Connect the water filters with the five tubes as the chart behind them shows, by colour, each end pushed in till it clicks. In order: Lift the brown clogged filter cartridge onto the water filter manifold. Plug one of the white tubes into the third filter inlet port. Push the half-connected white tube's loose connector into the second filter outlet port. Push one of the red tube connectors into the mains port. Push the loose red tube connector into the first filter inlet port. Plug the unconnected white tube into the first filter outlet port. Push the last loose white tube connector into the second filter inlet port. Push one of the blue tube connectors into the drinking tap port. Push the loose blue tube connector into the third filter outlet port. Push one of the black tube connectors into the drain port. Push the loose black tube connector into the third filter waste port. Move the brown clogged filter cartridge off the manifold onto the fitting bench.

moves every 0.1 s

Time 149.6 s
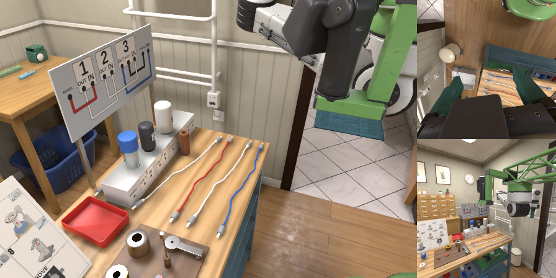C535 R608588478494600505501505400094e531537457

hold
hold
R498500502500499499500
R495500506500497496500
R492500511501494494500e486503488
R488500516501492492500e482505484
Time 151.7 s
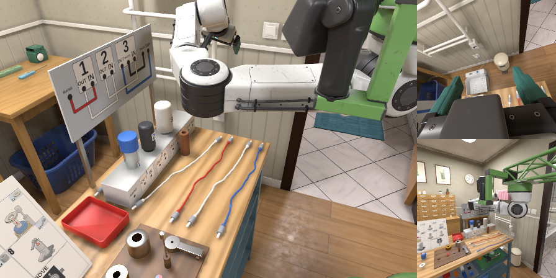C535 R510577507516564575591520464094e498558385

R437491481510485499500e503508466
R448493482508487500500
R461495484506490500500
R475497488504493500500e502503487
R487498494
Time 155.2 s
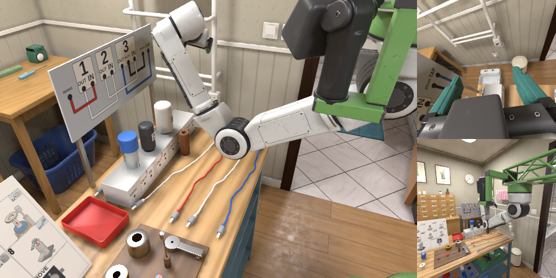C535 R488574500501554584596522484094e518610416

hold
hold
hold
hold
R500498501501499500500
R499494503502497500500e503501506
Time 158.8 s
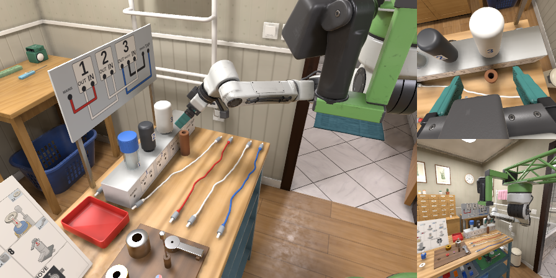C535 R480632475445580526540497592094e595601471

R522526499494503493500e512498500
R515517499495502495500e508499500
R508508499e503499500
R503503500499501499500
hold
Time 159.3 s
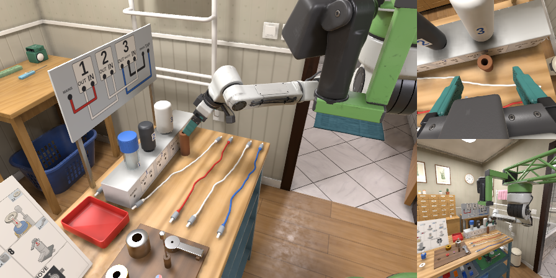C535 R486638475451584523543500591094e599601471

hold
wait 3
R499499499
hold
hold
hold
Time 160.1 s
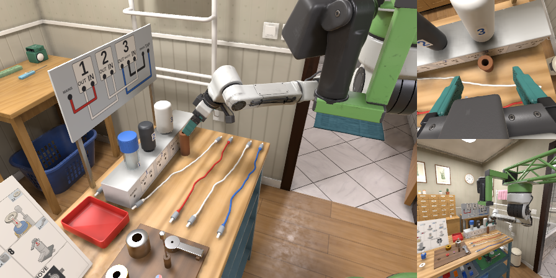C535 R486638474451584523543500591094e598601471

R497506501500499499468
R492513503500498498500
R486525506499497497500
R481534508499497497500
R480537508499497497500e479506497
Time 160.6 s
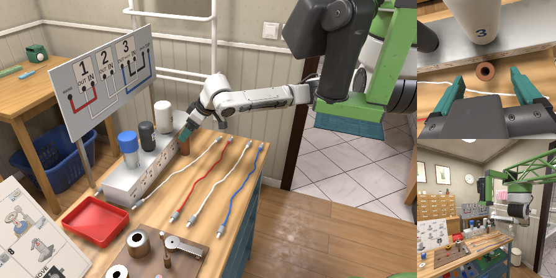C535 R479650477454587520539500592082e593603470

R482533506e481506496
R487523505
R492515503
R496506502
hold
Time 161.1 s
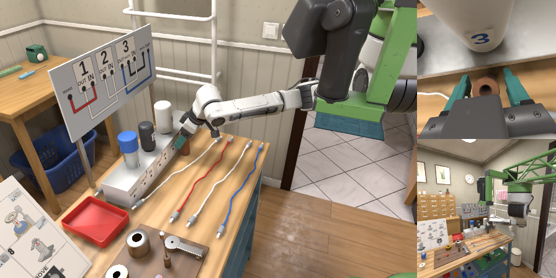C535 R474659479454587519538500593062e586606469

hold
hold
R501500500500500500471
hold
hold
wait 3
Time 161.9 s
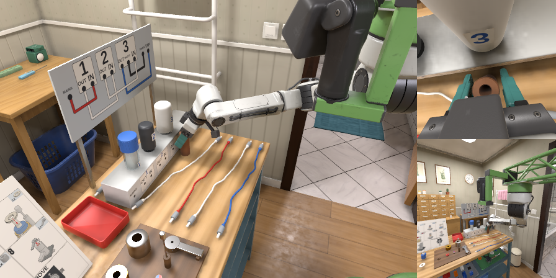C535 R474659479454587519538500593046e587606469

hold
hold
R500496500
R501491501500500500491
R503480502
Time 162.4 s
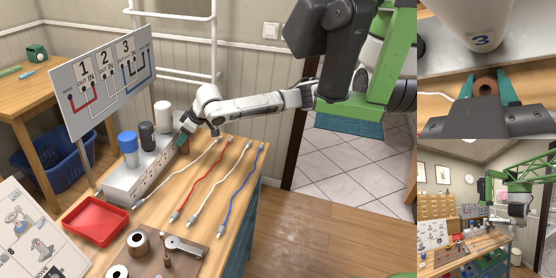C535 R474657479454587519538500593039e587605469

R505468503
R507459508e507476513
R510456517
R514462528
R517476538
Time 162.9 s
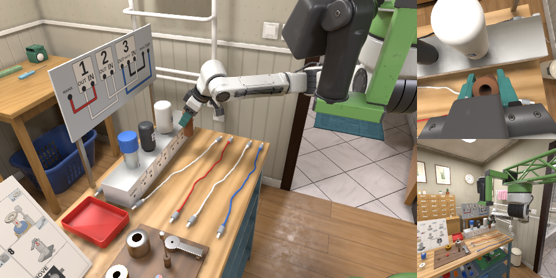C535 R479638486454587519538500593039e591594475

R515488547e514484506
R509496551e506486505
R497498549e491486505
R481500542e474487504
R473501533
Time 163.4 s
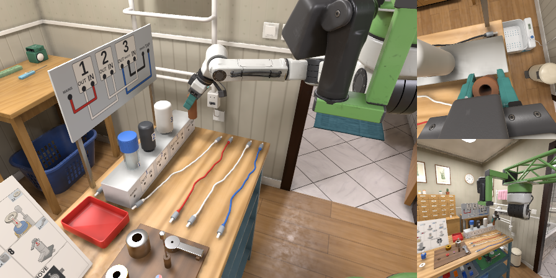C535 R480636511454587518538500593039e589587477

R475503523
R484505514
R492508506
R498507501
hold
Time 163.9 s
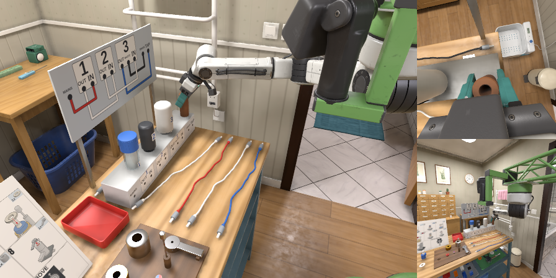C535 R473639518454587519538500593039e580586477

hold
hold
R500500500500500500517
hold
hold
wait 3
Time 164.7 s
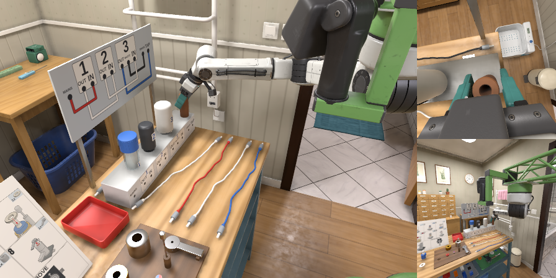C535 R473639518454587519538500593054e580586477

hold
hold
R501496499
R503491498
R508482497
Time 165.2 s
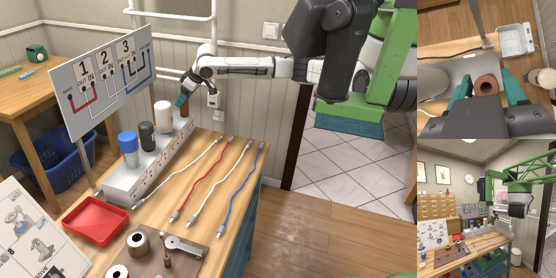C535 R473636517454587519538500593056e581586477

R512471495500500501500e517487505
R514468495e518484506
R512474495
R507484496
R502492498
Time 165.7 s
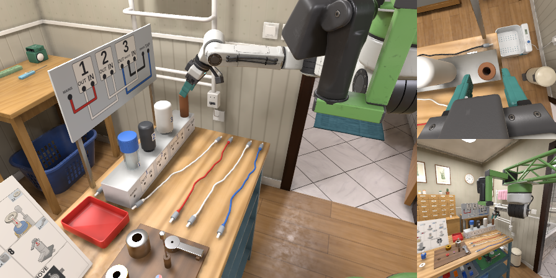C535 R479624515453586519538500593056e588580479

R501498500
hold
hold
hold
R502495499500503500482
R504492498500507500500
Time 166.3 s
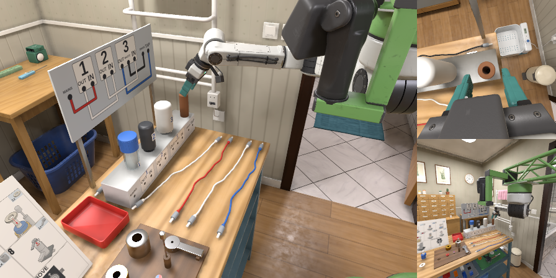C535 R479623515454587520541500591056e588580479

R508492496500514500500
R512495493499521500500
R515497490499526500500e503504499
R516498490500528499500e500504499
R517501490500529499500e498507498
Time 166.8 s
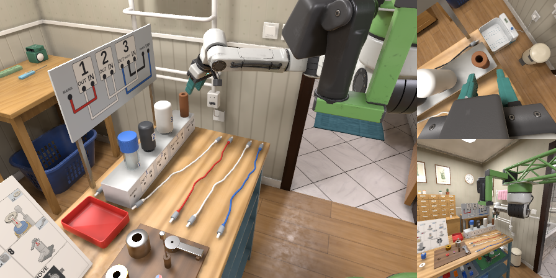C535 R486621511467587537574500567038e590581479

R518504489500530499500e494510497
R518509489499530500500e492513496
R518514489499530500500e491513496
R519520488500530500500
R519524488500530499500
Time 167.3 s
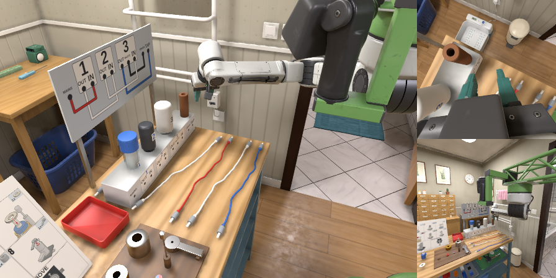C535 R496628505490587548598501519038e587588477

R519531487499530499500
R518535487499530500500e489526488
R518538486500530500500e492518491
R518538486500528500500e493507496
R516535488500525500500e494498500
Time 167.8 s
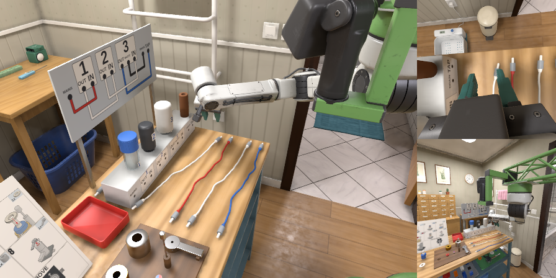C535 R505647498515588546594500467038e582599472

R513530491499521500500e495495502
R508523494499514500500e496499500
R504516496500507500500e498504498
R502508498500503500500
hold
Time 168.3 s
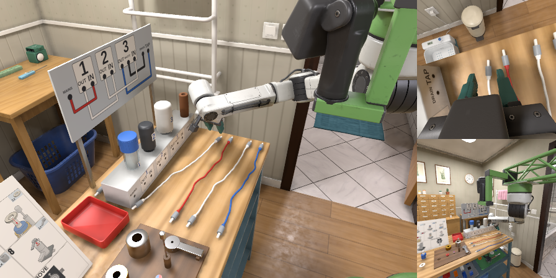C535 R508656495524588542587500451038e580599472

hold
hold
R500508499
R500518500
R501527501
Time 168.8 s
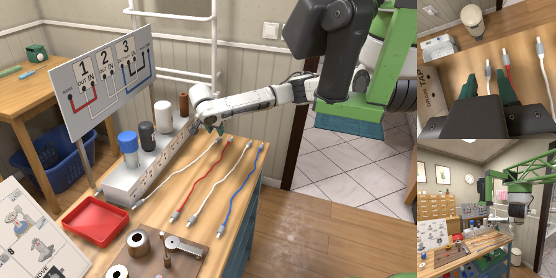C535 R508661495524588542587500450038e580601471

R502530503e500510495
R503525503e501507496
R502517503e501505497
R501508502
hold
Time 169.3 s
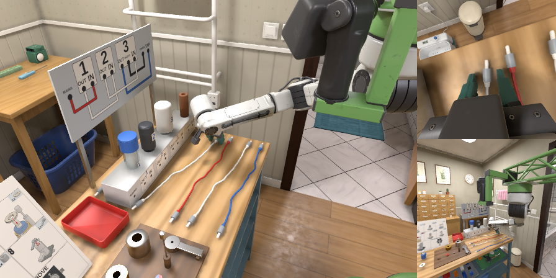C535 R509670497524588542587500451038e580605469

hold
R500499500500500500462
hold
hold
hold
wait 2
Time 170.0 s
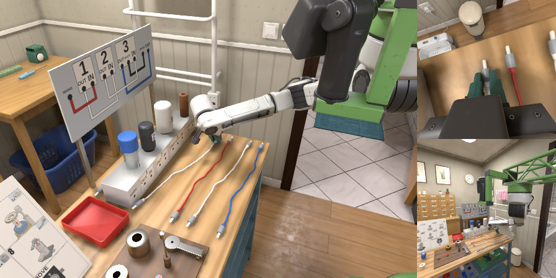C535 R509670497524588542587500451015e580604469

hold
hold
R501499500
R500493499
R499487499500497500500
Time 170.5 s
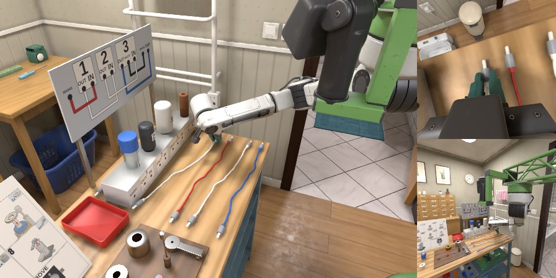C535 R509669497523588542587500451014e580604469

R495482498500490500500
R492480497499483500500e508486508
R488485495499477500500e509484509
R487491495500474500500e510485508
R487495495500473500500e511488507
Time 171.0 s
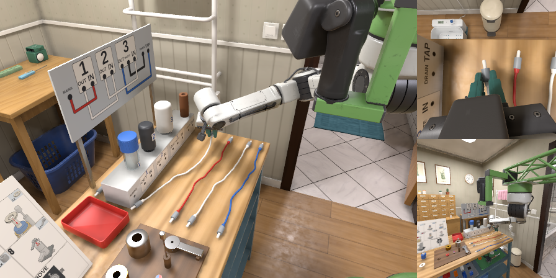C535 R504661495507588547599500485014e584598473

R486495494500473501500e511488506
R487496494500473500500e512488506
R488497494500472500500e512487506
R488498494499472500500e512486506
R489498494499472500500e512486505
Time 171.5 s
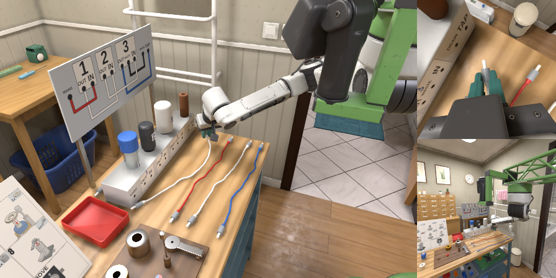C535 R497660492484588544594500535014e589591476

R489497494500472500500e511488504
R490498494500473500500e510485505
R490498494499473500500
R490498493499472500500
R491499492500473500500
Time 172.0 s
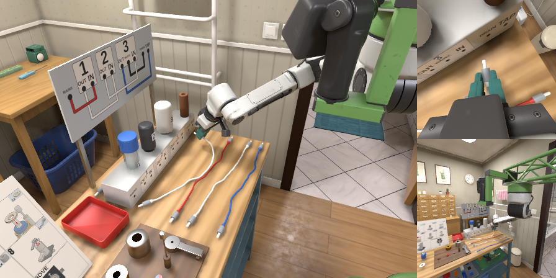C535 R492659488465588531565500576014e594584478

R491500494500474500500e502483504
R487503497500478501500e494484504
R483506500500483501500
R485509502500490500500
R489507503
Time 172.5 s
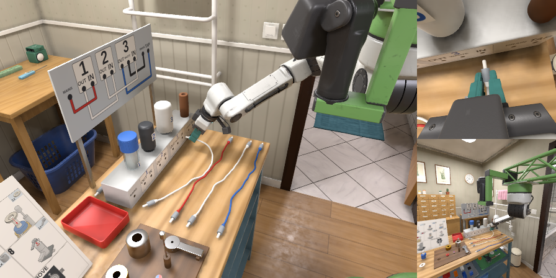C535 R485662488457588519539500592014e590578480

R494504502500499500500
hold
hold
hold
R498500501500499500500
R496501502
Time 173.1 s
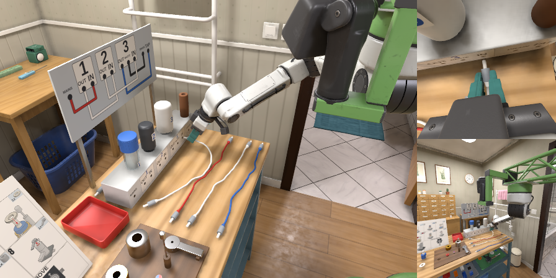C535 R483663488456588518538500592014e588578479

R494501503500499500500
R494501503
R493500503
R492499503500500501500
R494499502
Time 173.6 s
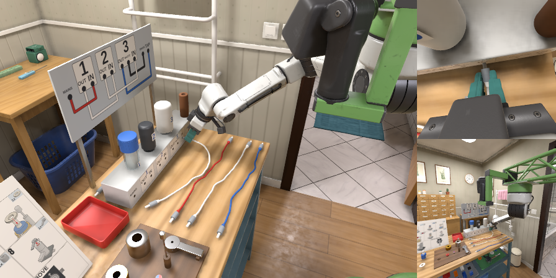C535 R481663490456588517538500593014e585578479

hold
hold
R493498503
R490498503500501500500
R487497505
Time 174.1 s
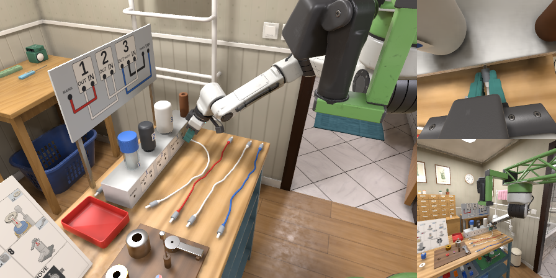C535 R479664490458589517539500592014e583578479

R487497505501500502500
R486497506502499504500
R485496506
R485496506503500505500
hold
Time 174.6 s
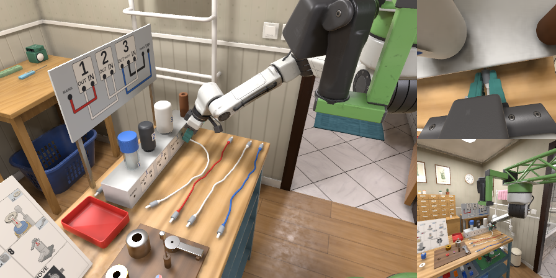C535 R478664490459589517538500592014e581578479

hold
hold
hold
hold
hold
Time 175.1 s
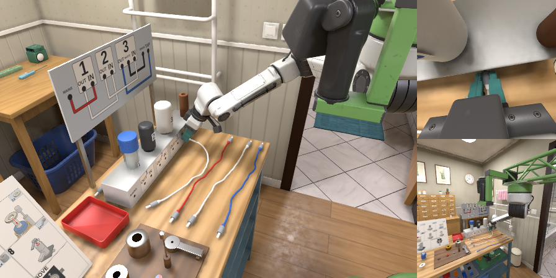C535 R477664491458589518538500592014e581578479

R489496504
R489496504501500503500
R488496504
R488496505
R488496505502499504500
hold
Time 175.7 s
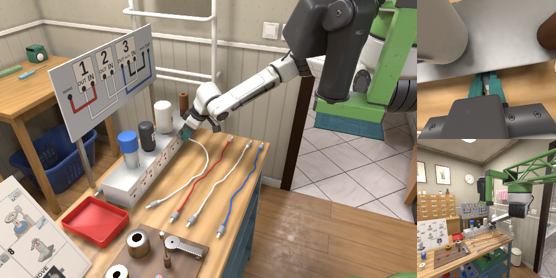C535 R477664491459589517538500592014e580578479

hold
R495497502501500502500e499498500
R500498500500500500500
R501498500
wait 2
R500498499500500500524
hold
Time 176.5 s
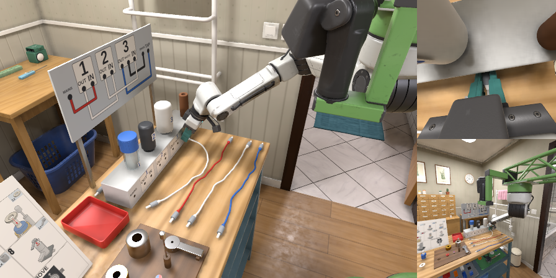C535 R477664491459590517539500592014e580577479

hold
hold
hold
hold
hold
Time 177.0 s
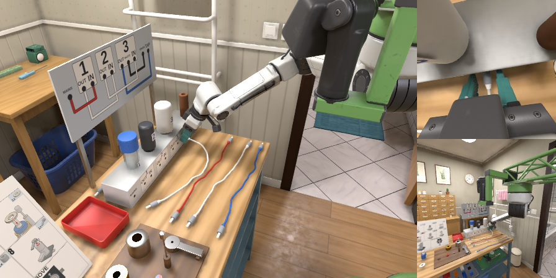C535 R477663491459590517538500592038e580576479

R501500500
R502496499
R503490497500499500500
R502484486500495500500
R499482468500489500500
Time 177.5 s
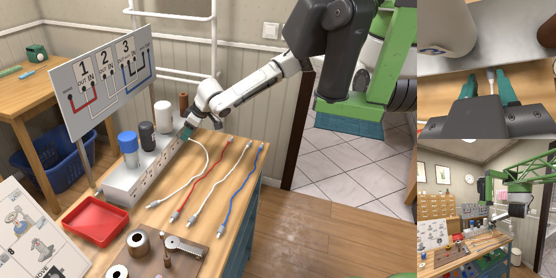C535 R478659487458590515534500594038e582574480

R492486451500483501500e494489501
R486494441500478501500e487490500
R482500435500476501500e479495498
R482503434500475501500e475499496
R482502434500475501500e470498494
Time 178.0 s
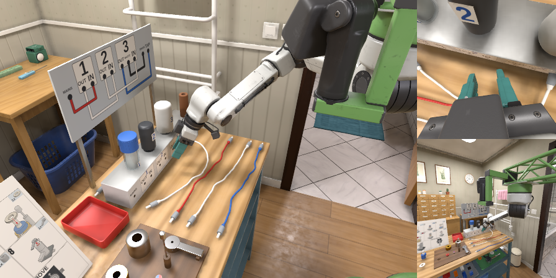C535 R470657455454589497494500600038e574571479

R483504434499475501500e467499492
R483504435499475501500e464498490
R483504436499476501500e460497487
R484504441500478501500
R487504449500481501500
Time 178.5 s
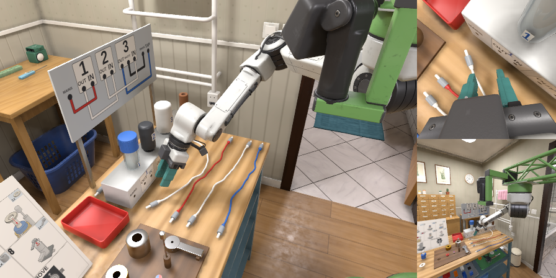C535 R461659423458588478453500588038e555570474

R491503462499485500500
R494501475500490500500
R497500487500495500500
R499500495
R500499499
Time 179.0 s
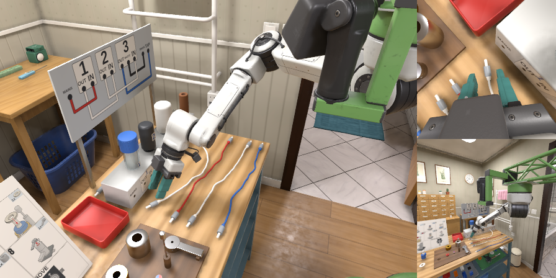C535 R458660413461588472442500582038e546569470

hold
hold
R500506500
R499513500
R498520499e497514496
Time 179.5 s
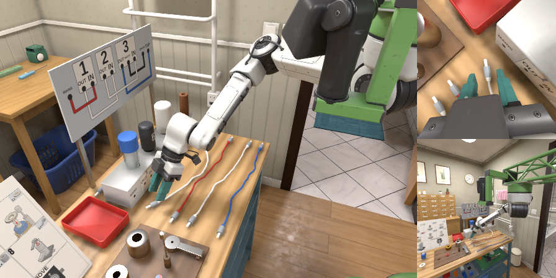C535 R458663413461588472442500582038e546571469

R497522498e495517494
R497519497e497516495
R497513498e497511496
Re498504498
R500501500
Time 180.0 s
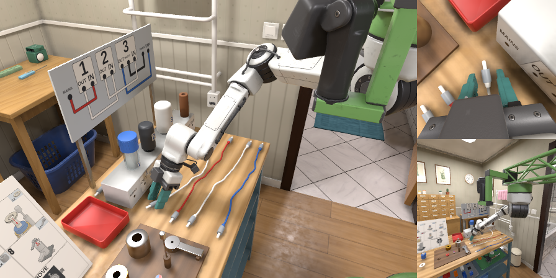C535 R457670412461588472442500582038e544577467

hold
R500500500
hold
R500499500500500501462
R500499500
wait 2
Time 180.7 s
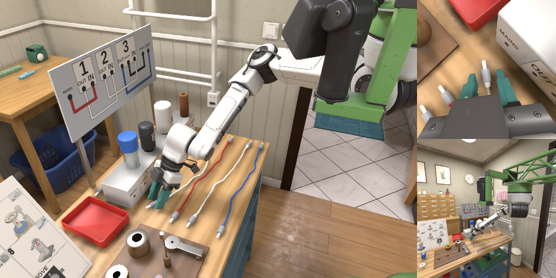C535 R457670412460587472442500582032e545578467

hold
hold
hold
hold
R502497500
